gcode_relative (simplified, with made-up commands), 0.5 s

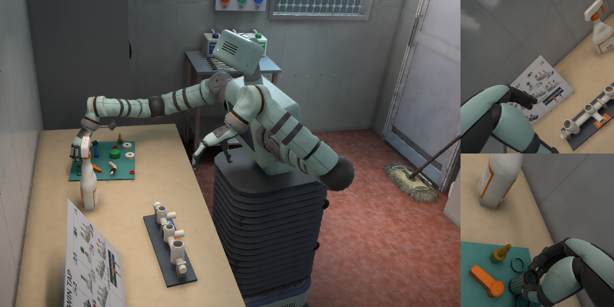R 680 -208 52, -1 0 -100, 87 50 -1, 18, tips 13 24 104, 20 54 105, 5 53 105. L 406 364 330, -1 0 -100, -100 0 1, 81, tips 13 10 103, 18 -89 104, 3 -90 105. Base. Camera 830 1327 973, -38 -78 -50, -91 40 8

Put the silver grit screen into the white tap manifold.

T1 G91 G1 X-0.4 Y0.4 Z27.6 A0.0 B0.0 C0.0 S2.7
